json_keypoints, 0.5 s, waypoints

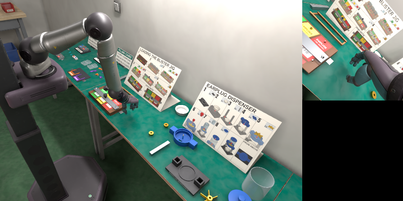R 424 -190 871, 0 1 -100, 97 22 0, 38, tips 15 20 124, 23 73 126, 6 73 125, -10 40 66, -21 39 59. Base. Camera -114 -956 1683, 54 57 -62, 76 -65 5
{"arm": {"points": [424.3, -190.9, 990.7, 395.9, -196.3, 870.7, 452.2, -183.5, 870.7], "thumb": [15.1, 20.1, 124.0], "index": [23.4, 72.9, 125.6], "middle": [6.2, 72.7, 125.1], "ring": [-9.6, 39.9, 65.7], "little": [-21.1, 38.8, 59.3]}, "base": [0.0, 0.0, 0.000]}

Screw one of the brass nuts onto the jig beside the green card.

{"arm": {"points": [442.6, -377.8, 972.5, 415.3, -384.6, 852.4, 470.8, -370.0, 852.6], "thumb": [15.1, 20.9, 124.3], "index": [23.4, 73.2, 125.6], "middle": [6.2, 73.0, 125.1], "ring": [-9.7, 40.0, 65.9], "little": [-20.7, 39.0, 58.8]}, "base": [0.0, -0.1, 0.000]}
